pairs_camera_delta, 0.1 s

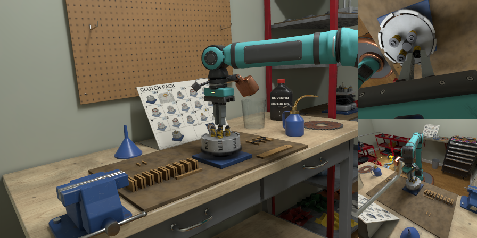R 146 9 1063, 8 98 18, -54 -11 84, 15. Camera 361, -8 -98 -19

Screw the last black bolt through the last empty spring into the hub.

position x=+0 y=+0 z=+0 rotation rx=-2.5 ry=-35.3 rz=-6.5
